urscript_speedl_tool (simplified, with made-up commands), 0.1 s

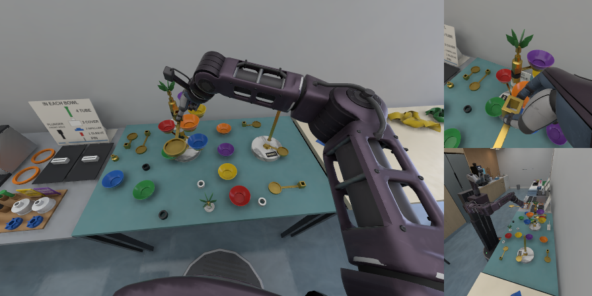R -135 288 385, -52 84 -17, -13 12 98, 10, tips 14 24 105, 13 54 105, 5 38 53, -9 36 47, -18 35 42. Base. Head 10 49. Camera 651, 0 76 65, 100 0 0

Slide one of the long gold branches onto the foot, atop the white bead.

speedl(in_tool([0.007, -0.007, 0.001, 0.00, 0.00, 0.00]), a=5)
rq_move(255)
set_thumb([0.000, 0.000, 0.000])
set_index([0.000, 0.000, 0.000])
set_middle([0.000, 0.000, 0.000])
set_ring([0.000, 0.000, 0.000])
set_little([0.000, 0.000, 0.000])
set_base([0.026, -0.024, 0.00])
set_head([0.00, 0.00])
